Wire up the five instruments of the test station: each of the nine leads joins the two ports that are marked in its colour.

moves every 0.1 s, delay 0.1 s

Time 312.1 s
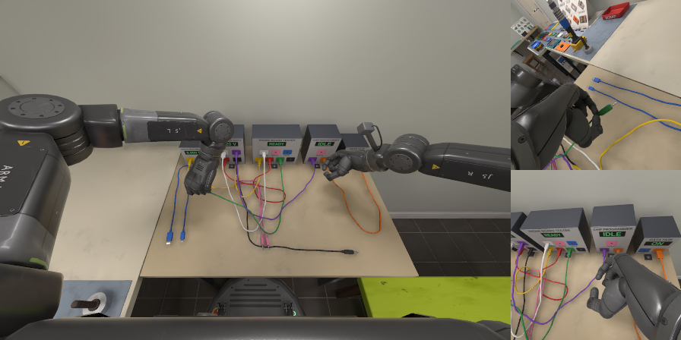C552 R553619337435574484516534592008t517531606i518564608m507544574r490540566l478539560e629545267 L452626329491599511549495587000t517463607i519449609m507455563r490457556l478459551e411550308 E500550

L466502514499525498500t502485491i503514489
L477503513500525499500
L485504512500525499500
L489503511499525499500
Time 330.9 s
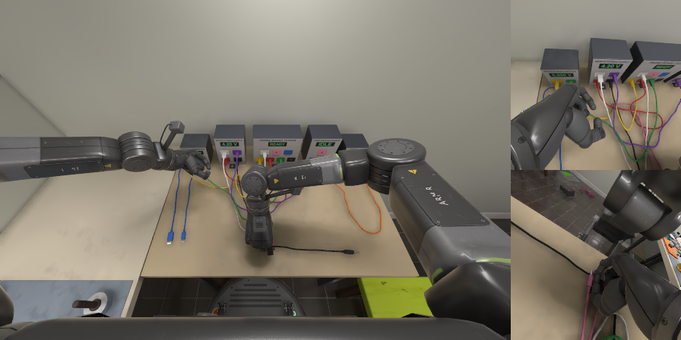C552 R510647292510599502498502400000t517541605i522550607m507544565r490542558l479541553e573575309 L463619338566574484516466408008t518470607i518436608m507457574r490460566l479461559e377544279 E500550

R514500500t501507497m500501498r500501498
R514500500l500501499
R512500500i497496497
R509499500t500502499i496499499m500501498r499501498l500501498
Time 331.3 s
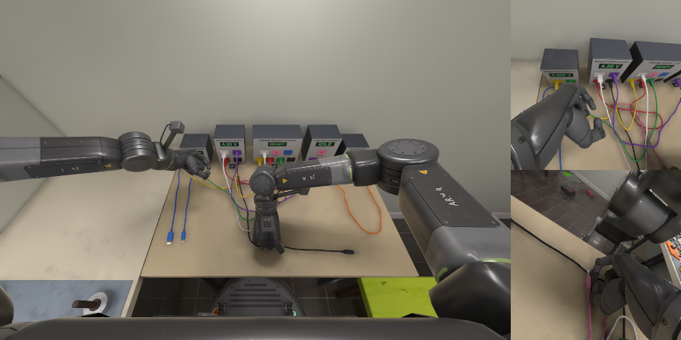C552 R515648292510599502498502400000t517541605i523550607m507545563r490543556l478542551e578574308 L463619338566574484516466408008t518470607i518436608m507457574r490460566l479461559e377544279 E500550

R505496500500501500500t501500500i497500500m499500500r499500500l501500500
R501493500500503500500t501503498i499495497m500499503r500499502l501499502
R499489500500505500500t502507496i501492495m500499503
R499487500500506500500m500500501r500501500l500500501
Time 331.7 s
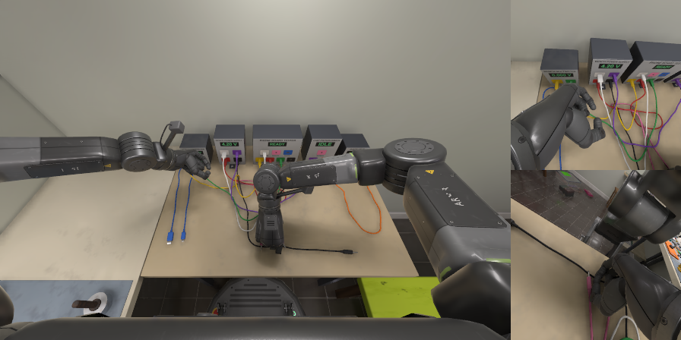C552 R516645292511599501494502400000t517540606i519551608m507544565r490542558l479541552e580573308 L463619338566574484516466408008t518470607i518436608m507457574r490460566l479461559e377544279 E500550

R500488500500506500500t502508496i502491495m500500498l500500499
R500491500500505500500i502493495r500501498
Rm500500499l500500499
Rt502506497i501495496m500501498r500501498l500501499
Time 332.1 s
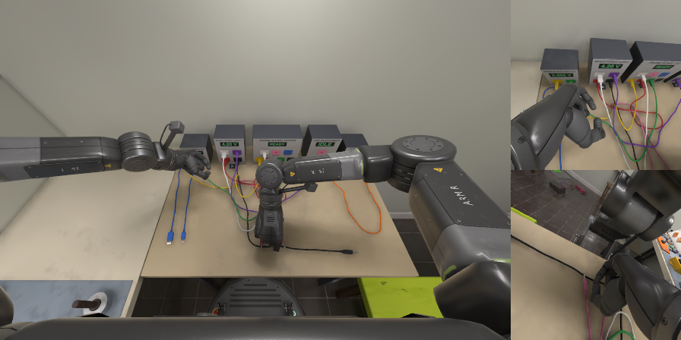C552 R515642293511599500488502401000t517540606i519551608m507544563r490543556l478541551e581571308 L463619338566574484516466408008t518470607i518436608m507457574r490460566l479461559e377544279 E500550

R501499499t501502499i501498499m500501499r500500499
Rm500500502r500499502l501499501
Ri501499499m500500502r500499502l500499501
R501496501500504500500t501499499i500502499m500499505l500500503
R501493503500508500500t501495500i499507500m500500506r500497504l500499503
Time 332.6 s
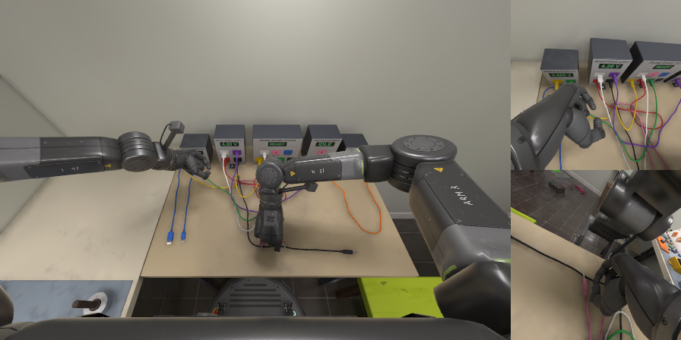C552 R515641293511599500487502401000t517540606i520551608m507545564r490543557l478541552e582571308 L463619338566574484516466408008t518470607i518436608m507457574r490460566l479461559e377544279 E500550

R501487505499515500500t500492500i498510500m500500506r500499505l501499505
R501483507499522500500t500494501m500500506r500499504
R500483508499526500500m500499505l500500502
R500486508498527500500r500500502l500500502
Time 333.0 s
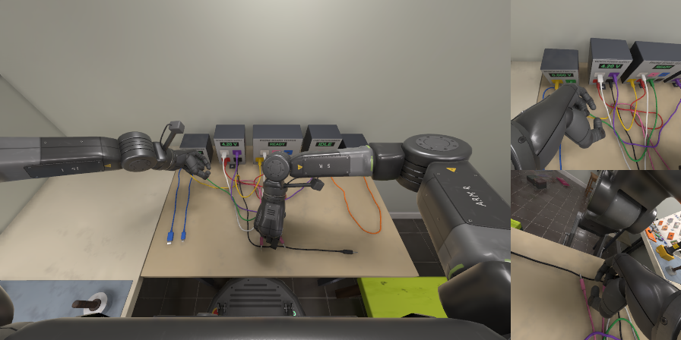C552 R515636295511599497463501407005t517533606i518561608m507544572r490541562l478540557e589568305 L463619338566574484516466408008t518470607i518436608m507457574r490460566l479461559e377544279 E500550

R501491508498527500500r500500502
R501496509498527500500r500500502
R501503509499527501500r500500502
R501508508499527501500l500499501
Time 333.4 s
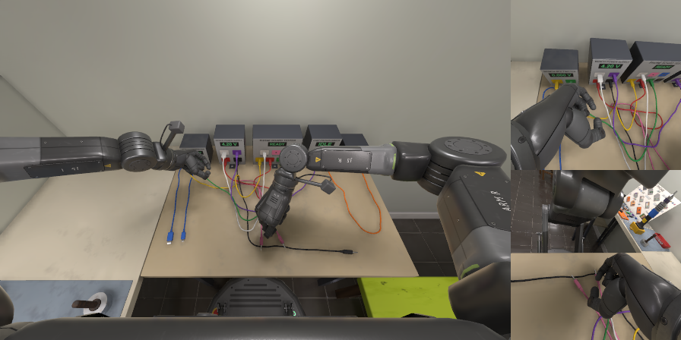C552 R515633299508599490430498429005t517532606i518562608m507544574r490541564l478540558e597568301 L463619338566574484516466408008t518470607i518436608m507457574r490460566l479461559e377544279 E500550

R501511507499524501500
R501511506499521501500l501499501
R501509504499515500500
R501505502500509500500
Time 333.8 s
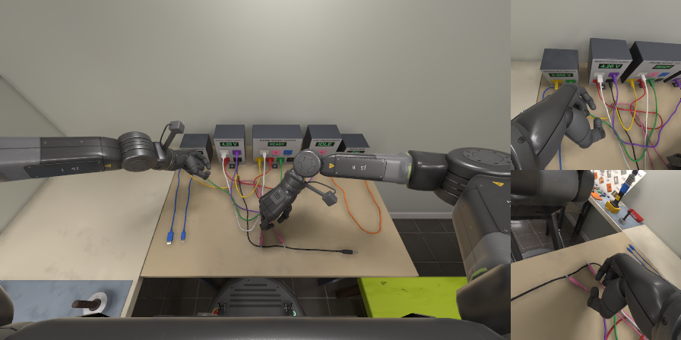C552 R515638302503599486410497456005t517532606i518562608m507544574r490541566l479539559e603570297 L463619338566574484516466408008t518470607i518436608m507457574r490460566l479461559e377544279 E500550

hold
hold
R500499499500500500500
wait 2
R502502496
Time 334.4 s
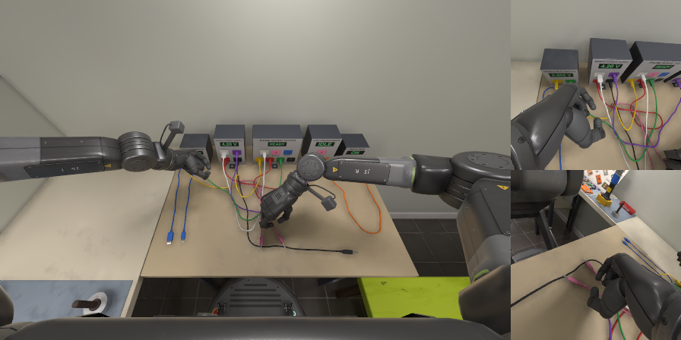C552 R515639303503599486408497461005t517532606i518562608m507544574r490541566l479539560e603571296 L463619338566574484516466408008t518470607i518436608m507457574r490460566l479461559e377544279 E500550

R504504492500501500500
R506509488
R506512487500501501500
R504513490e504503496
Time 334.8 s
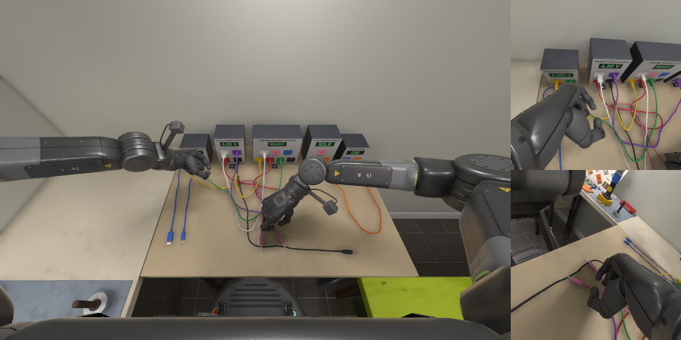C552 R516642300503599485408497461005t517532606i518562608m507544574r490541566l479539560e606572294 L463619338566574484516466408008t518470607i518436608m507457574r490460566l479461559e377544279 E500550

R502512495
R500509498
R500506499
hold
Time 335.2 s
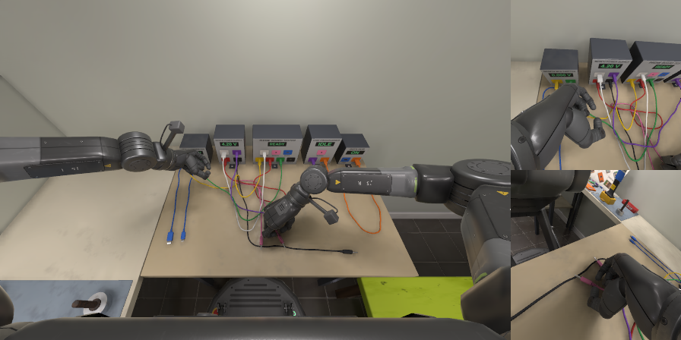C552 R517647298502599485408496462005t517532606i518562608m507544574r490541566l479539560e605573294 L463619338566574484516466408008t518470607i518436608m507457574r490460566l479461559e377544279 E500550

hold
R501499499
hold
Rt500503500i500498500
Rt500505500i500496500
Ri500496500
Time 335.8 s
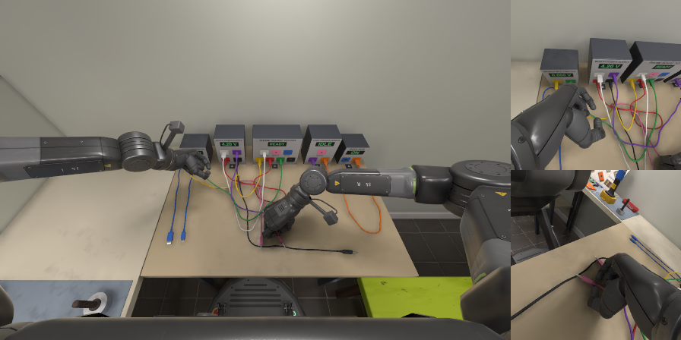C552 R517647298502599485408496462004t517533606i518561608m507544574r490541566l479539560e605574294 L463619338566574484516466408008t518470607i518436608m507457574r490460566l479461559e377544279 E500550

Ri500496500
Ri500496500
Rt500501500i500496500
Rt500502500i500496500
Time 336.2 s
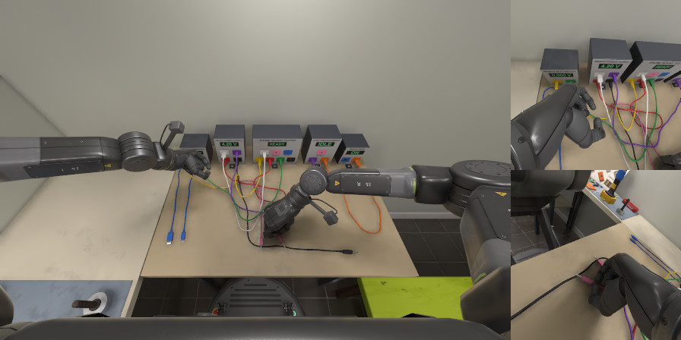C552 R517647298502599485408496462000t517537606i519556608m507544574r490541566l479539560e605574294 L463619338566574484516466408008t518470607i518436608m507457574r490460566l479461559e377544279 E500550

Rt500502500i500496500
Rt500499500i500499500
Rt501503497i501496497m500500499r500500499l500500499
Rm500500497r500500498l500500498
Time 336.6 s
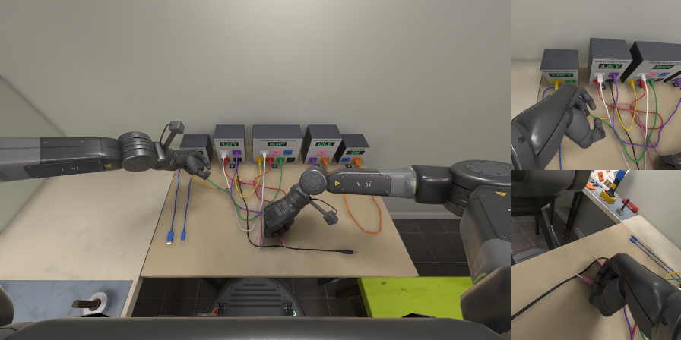C552 R517647298502599485408496462000t517538607i519554609m507544574r490541566l479539560e605573294 L463619338566574484516466408008t518470607i518436608m507457574r490460566l479461559e377544279 E500550

Rt501505498i501496498
Ri501495498m500500497r500500498l500501498
Rt501506497i501495497r500500498l500501498
Rt500506497i501494496m500500498r500501498
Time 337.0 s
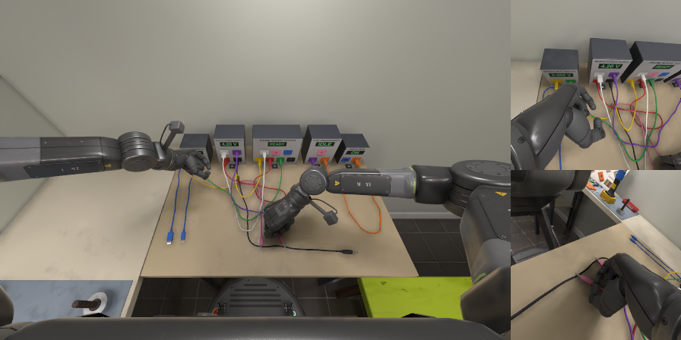C552 R517647298502599485408496462000t518538606i519553608m507544571r490541563l479540557e605573294 L463619338566574484516466408008t518470607i518436608m507457574r490460566l479461559e377544279 E500550

R500497499
R500493499t500508496i501493495m500500497r500501498l500500498
R500487500t500507497i501493496m500500497r500500497
R501483500t501507497m500500497r500500497l501501498
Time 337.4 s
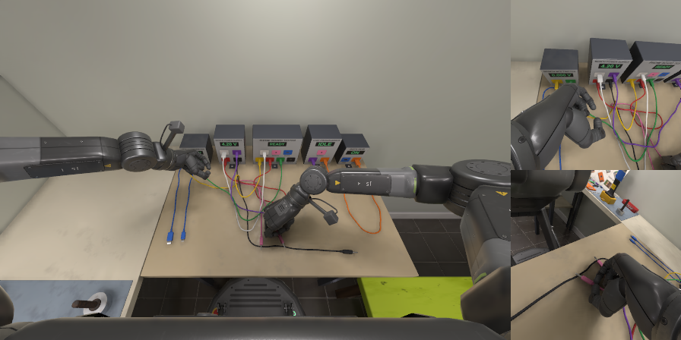C552 R517645298502599486408496462000t517538606i519553608m507544568r490542561l478540555e606572294 L463619338566574484516466408008t518470607i518436608m507457574r490460566l479461559e377544279 E500550

R501484499m500500497r500501497l501501498
R501488499m500500497l500501498
R500493499
Rm500501498r499501498l500501498
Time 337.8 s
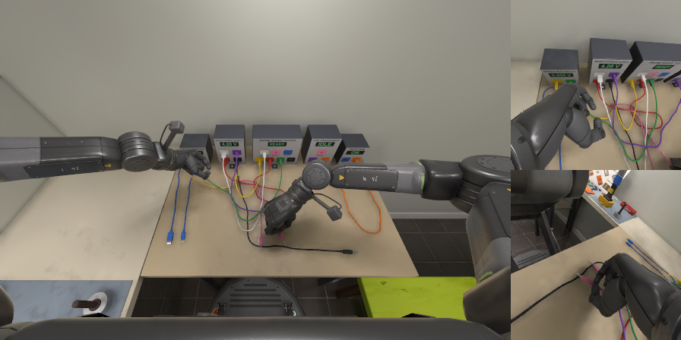C552 R517640298502599486408496462000t518538607i519553609m507544564r490542558l479541552e607570294 L463619338566574484516466408008t518470607i518436608m507457574r490460566l479461559e377544279 E500550

hold
hold
hold
hold
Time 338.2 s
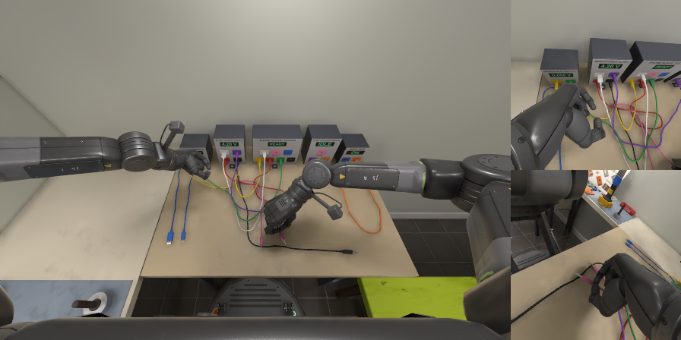C552 R517639298502599485408496462000t518538607i519553609m507545563r490543556l478542551e607570294 L463619338566574484516466408008t518470607i518436608m507457574r490460566l479461559e377544279 E500550

hold
R500499499
hold
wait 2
R505500501501498499500
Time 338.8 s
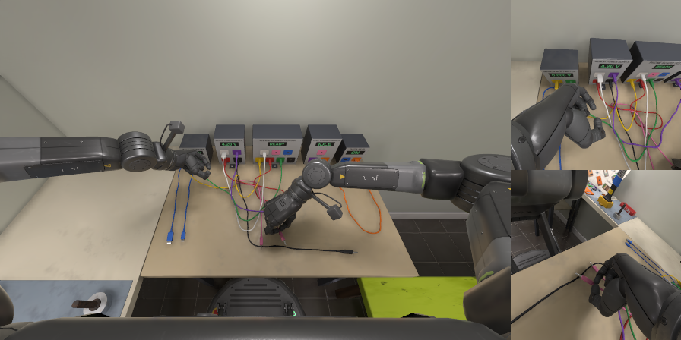C552 R517639298502599485408496462000t518538607i519553609m507545563r490543556l478542551e607570294 L463619338566574484516466408008t518470607i518436608m507457574r490460566l479461559e377544279 E500550

R512500502501495499500
R522500506501491499500
R529501509501487499500
R534501511501484498500
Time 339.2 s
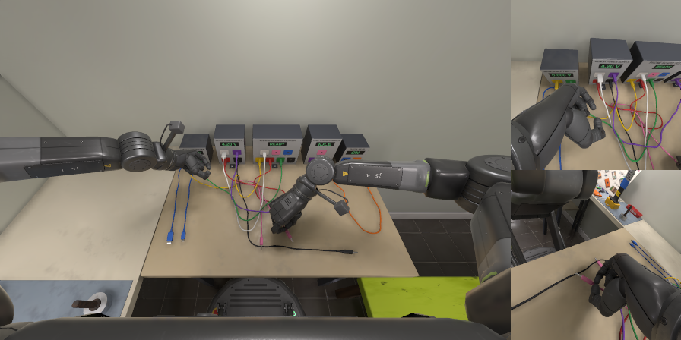C552 R523640300504599487412498453000t518538607i519553609m507545563r490543556l478542551e608569293 L463619338566574484516466408008t518470607i518436608m507457574r490460566l479461559e377544279 E500550

R536501512501483498500
R535500514501483498500t501507496i502493495
R533499515501483498500t501509495i502491494
R531498516501482498500t501510494i502490493
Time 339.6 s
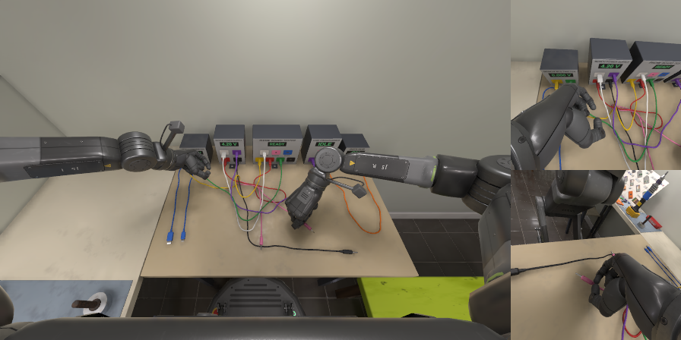C552 R539640307510599491428501431000t518538607i520553609m507545563r490543556l478542551e610567291 L463619338566574484516466408008t518470607i518436608m507457574r490460566l479461559e377544279 E500550

R531498516501482498500t501512493i501489492
R531497517502482499500t502510494i501490493
R531496518502482499500t502506497i501493496
R531495518501482499500
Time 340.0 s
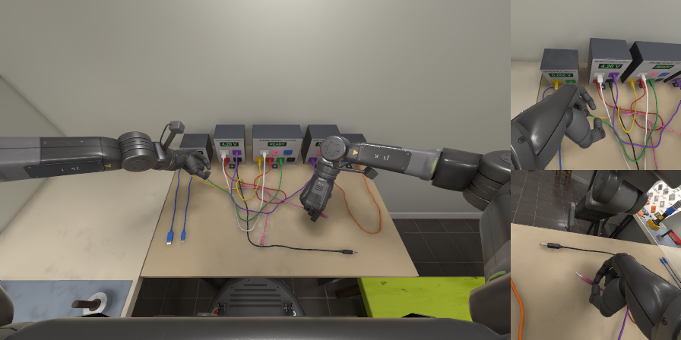C552 R551640313512599495445503416000t517538607i519553608m507545563r490543556l478542551e610566292 L463619338566574484516466408008t518470607i518436608m507457574r490460566l479461559e377544279 E500550

R531494518501482498500t501507496
R531494518501483499500
R529494517501484499500t501507496i501494496
R522495512501488499500t501509496i501493496
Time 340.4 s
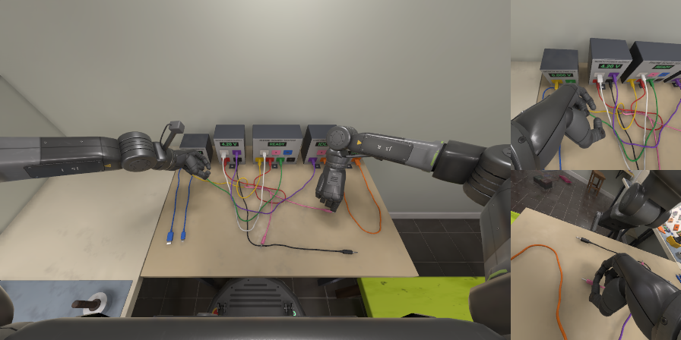C552 R566637322514599500471504404000t518540606i521550607m507545563r490543556l478542551e609563293 L463619338566574484516466408008t518470607i518436608m507457574r490460566l479461559e377544279 E500550

R514496508501493499500t501510495i500492495
R507498504500497500500t502511494i500491494
R502499501500499500500t502513493i502489493
Rt502512493i502490493m500501499r500501499l500500499
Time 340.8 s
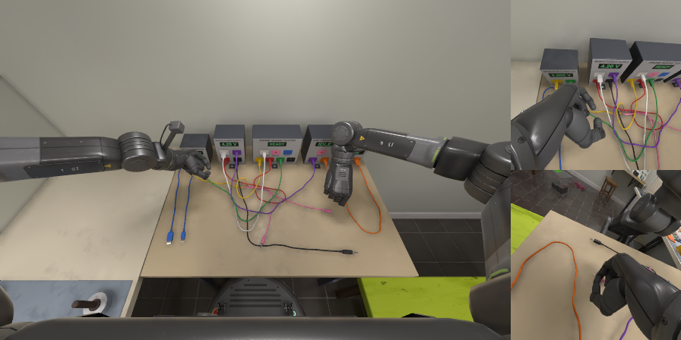C552 R569637325514599501477505403000t517541606i519550607m507545563r490543556l478542551e609562294 L463619338566574484516466408008t518470607i518436608m507457574r490460566l479461559e377544279 E500550

Rt501506496i501494496m500501497r500501498l499501498
Rt501501499i500499499r500501498
R498499498t501500499i501500500m500500499l500500499
R495500497t501497500i500504501m500499505r500500503l501499501
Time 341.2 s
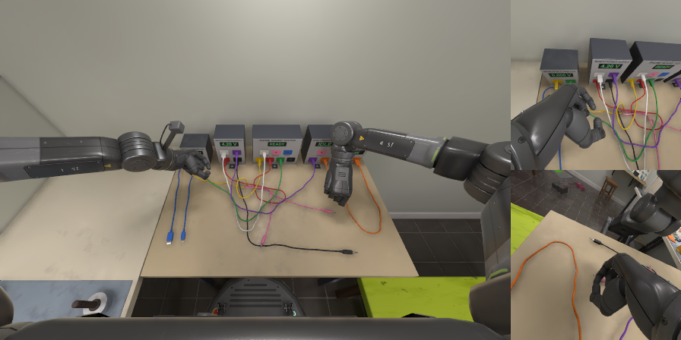C552 R569637325515599502477505403000t517540606i519551607m507546560r490544554l477543549e609562294 L463619338566574484516466408008t518470607i518436608m507457574r490460566l479461559e377544279 E500550

R491501496t500493501i499509501m499498510r500497508l501498506
R485501494t500492501i499511500m499498511r500497509l501497510e495499505
R479501492t500494500i499507500m500499509
R476502491500501500500i499503500m500500505r500500502l501499504
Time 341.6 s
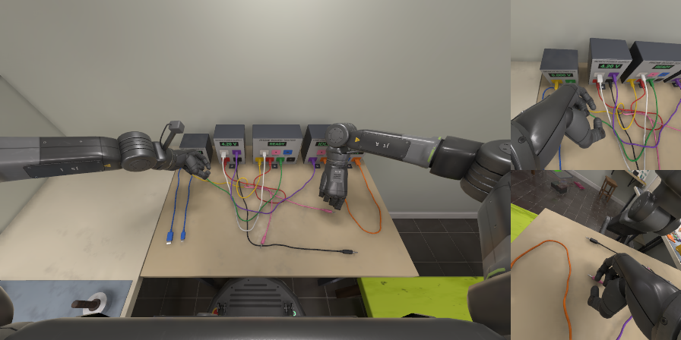C552 R563637323515599502477505403005t517532607i519562608m506543572r490541563l478539558e607562295 L463618338566574484516466408008t518470607i518436608m507457574r490460566l479461559e376544279 E500550

R476502491r500500502
R479502492501501500500t500501500r500500502l501500501
R483502493t500501500
R489501495500501500500r500499501
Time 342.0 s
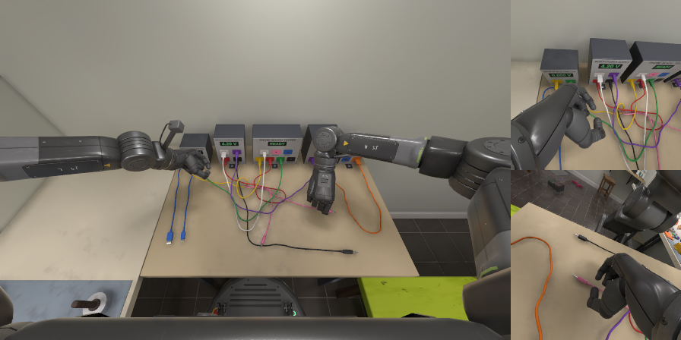C552 R554638320515599502476506403006t518532606i518562608m506543574r490541565l479539560e604564297 L463618338566574484516466408008t518470607i518436608m507457574r490460566l479461559e377544279 E500550

R493500497
hold
R500499499
hold
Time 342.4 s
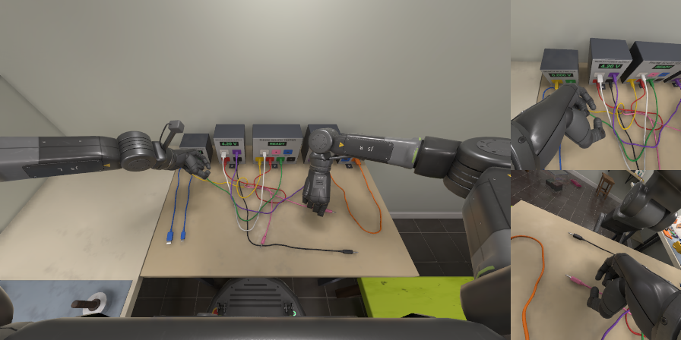C552 R552638319515599502475505403005t518532606i518562608m506543574r490540566l479539560e603564298 L463618338566574484516466408008t518470607i518436608m507457574r490460566l479461559e377544279 E500550

hold
R504502498
R507505498
R509510497500501500500
R509513497
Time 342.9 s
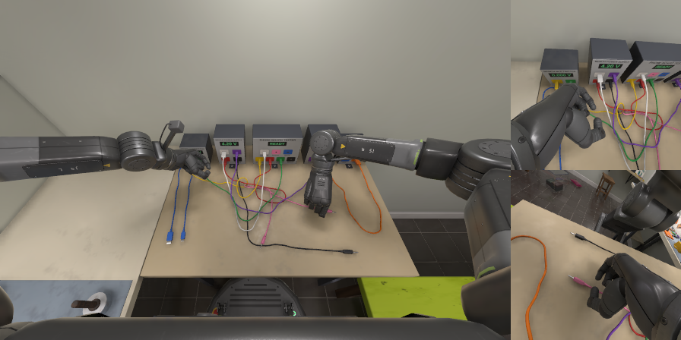C552 R554640319515599502475505403005t518532606i518562608m506543574r490540566l479539560e603564297 L463618338566574484516466408008t518470607i518436608m507457574r490460566l479461559e377544279 E500550

R506514498
R503512499
R500508499
R500505499
